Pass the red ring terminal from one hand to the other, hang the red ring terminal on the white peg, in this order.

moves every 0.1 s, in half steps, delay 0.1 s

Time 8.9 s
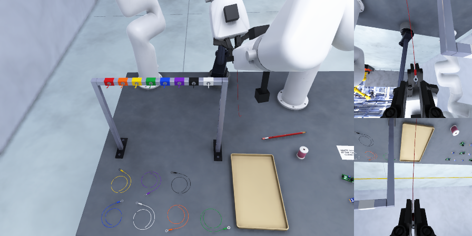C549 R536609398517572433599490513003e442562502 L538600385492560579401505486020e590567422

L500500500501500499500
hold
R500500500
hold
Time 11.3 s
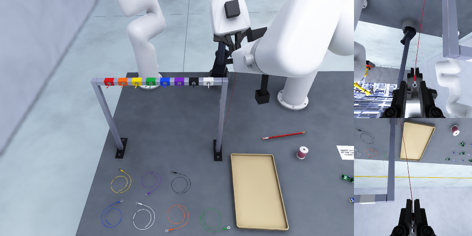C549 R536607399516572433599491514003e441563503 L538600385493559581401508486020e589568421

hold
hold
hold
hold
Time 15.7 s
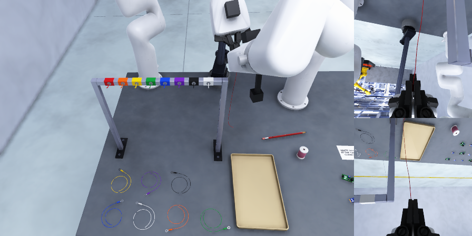C549 R536607399516572433599491514000e441563503 L536604391494558581401508486003e592566425

hold
hold
hold
hold
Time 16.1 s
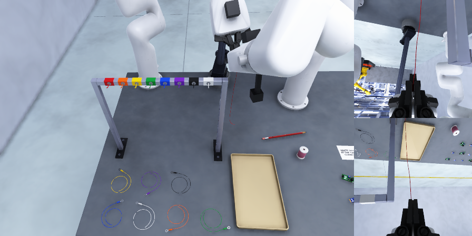C549 R536607399516572433599491514000e441563503 L536604391494558581401508486003e592566425

hold
hold
hold
hold
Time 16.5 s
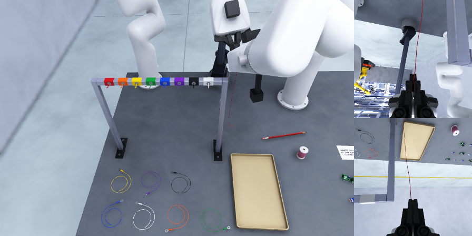C549 R536607399516572433599491514000e441563503 L536604391494558581401508486003e592566425

hold
hold
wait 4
R492502515 L509500489496502501500
R483506532500500500532 L519502477490506504500
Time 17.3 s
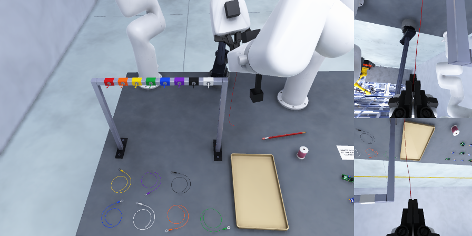C549 R536607399516572433599491514000e441563503 L536604391494558581401508486003e592566425

R472506543 L531502460483508505500
R459508544 L537504449477510505500
R452504542 L542502436471514508500
R449504542 L543504429467516509500
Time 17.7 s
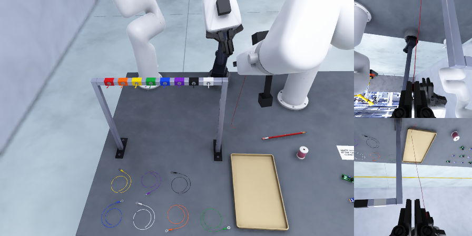C549 R530608407516572432599491514008e434566509 L542604383495567574400503491003e592566424

R449502539 L536504428467516509500
R449500537 L529504423467516509500
R458500528 L518506420467518509500
R468502522 L510506417464518509500
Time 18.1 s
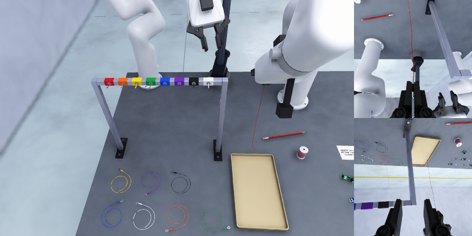C549 R519609416516572432599491514032e422574517 L550605367498582557400495503003e593566422

R483502511 L498510416464516509500
R494500503 L491512418466516510500
L486520420467516509500
L478524424466516510500
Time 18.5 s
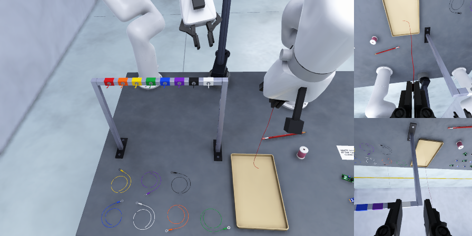C549 R515609418516572432599491514032e418578520 L551607349497593536402490517003e591568420

L475536433466516510500
L472546441464516512500
L475560455466516510500
L478572468466514510500
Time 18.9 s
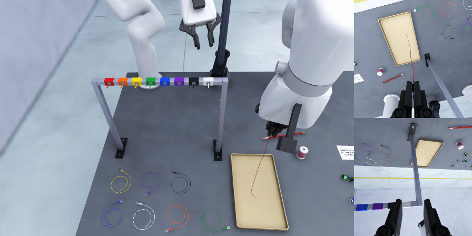C549 R515609418516572433599491514032e418578520 L546614334492599513406489531003e592567422

L481582482467514512500
L487586495470514515500
L494592505475514520500
L500596511479514528500
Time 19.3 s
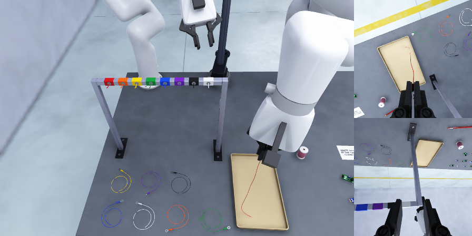C549 R515609418516572433599491514032e418578520 L542630329485599492410489543003e600563429

L505594517485510533500
L511588517490506534500
L512580516495504530500
L509570513496502525500
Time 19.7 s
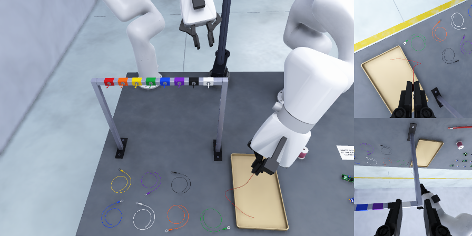C549 R515609418516572433599491514032e418578520 L543650332463592484418476552003e607561432

L508562509498502524500
L507562507499502523500
L507570504505500523500e450514473
L504580504508500523500
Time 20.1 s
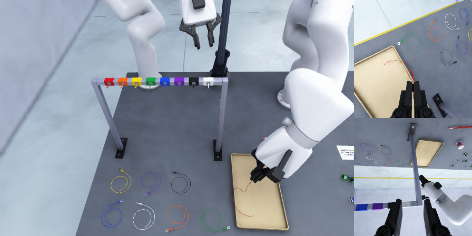C549 R515609418516572433599491514032e418578520 L545664333447583484425463554003e603562430

L504590504511500523500
L510596507512498522500
L516588520511500517500
L522568529507500510500
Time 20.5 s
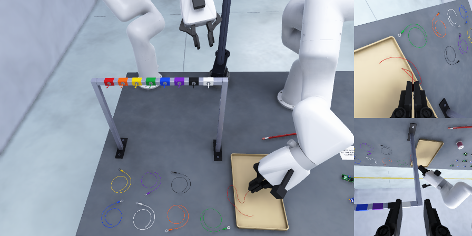C549 R515609418516572433599491514032e418578520 L547683335435575490432447550003e590568420

L523546530
L519532532501500501500
L516518523
L512510516
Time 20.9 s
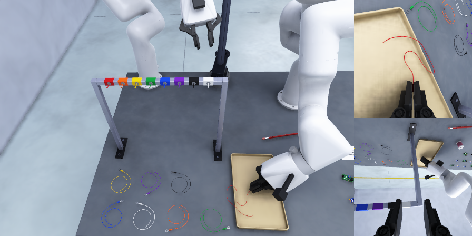C549 R515609418516572433599491514032e418578520 L551694341431572493434443549003e587571415

hold
hold
L500500500
hold
L500500500500500500504
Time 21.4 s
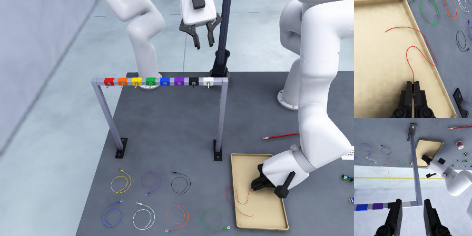C549 R515609418516572433599491514032e418578520 L553695343431572492434443549003e588571415

hold
L500500500499500499520
L500496500492498494500
L500494503484498485500
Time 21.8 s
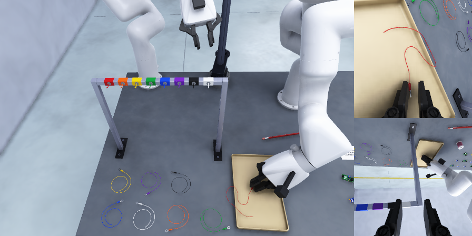C549 R515609418516572433599491514032e418578520 L553695343432573491434444549020e588571415

L500492506477498481500
L497488503471498478500
L498486504471496475500
L496486504471496475500
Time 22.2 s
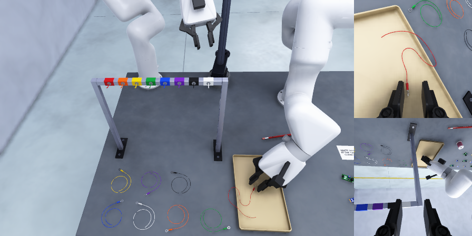C549 R515609418516572433599491514032e418578520 L553692343442578477426463557026e590568422

L498488504470496474500
L497488506470496476500
L496488504472496476500
L498492504478496479500
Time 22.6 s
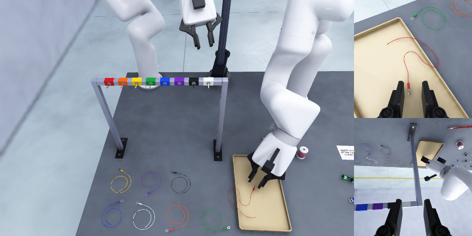C549 R515609418516572433599491514032e418578520 L552690344457580457420489560026e590566427

L497496503486498488500
hold
L499500499
hold
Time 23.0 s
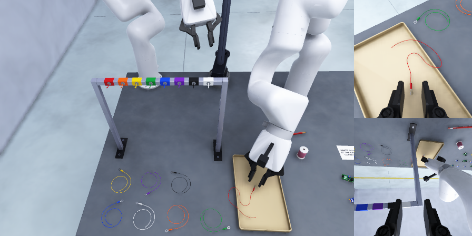C549 R515609418516572433599491514032e418578520 L552689344463579450419500559026e587566430

L499502499501500499490
L499504496
L496508493500498500500
L493520484501492499500
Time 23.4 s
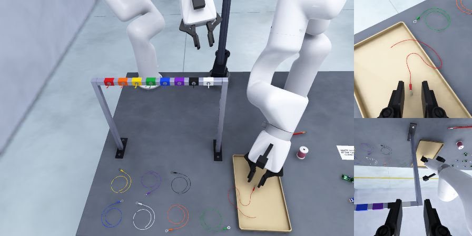C549 R515609418516572433599491514032e418578520 L552690344464579451419500559023e586567430

L492530480501490499500
L495528486501492499500
L499518493
L499510499500498500500
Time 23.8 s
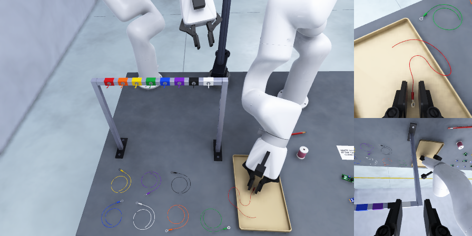C549 R515609418516572433599491514032e418578520 L550695341468580449416500554016e579571428

L501512501
hold
L501510501500500500492
L501510501500500500492
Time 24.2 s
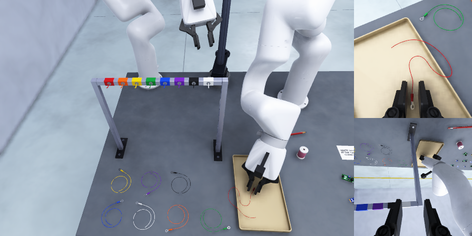C549 R515609418516572433599491514032e418578520 L550695341468580449415500553016e578572427

L501510501501500499492
hold
L501510501501500499489
hold
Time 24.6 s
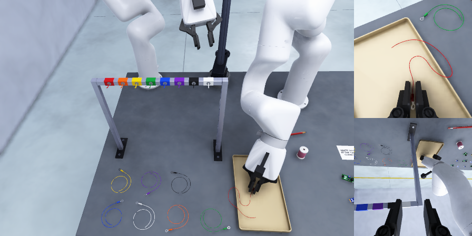C549 R515609418516572433599491514032e418578520 L550695340468580449415500553007e577572427

hold
hold
hold
hold
